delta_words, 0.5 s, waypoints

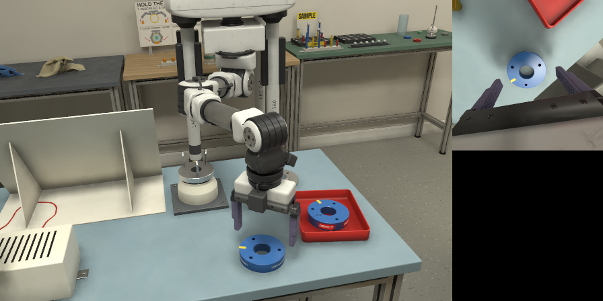R 58 522 664, 0 100 1, 89 0 -46, 110. Base. Camera 588, -2 45 89, 100 4 0

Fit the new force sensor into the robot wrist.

R left 5 down 48 near 3 ccw 1 B500500500
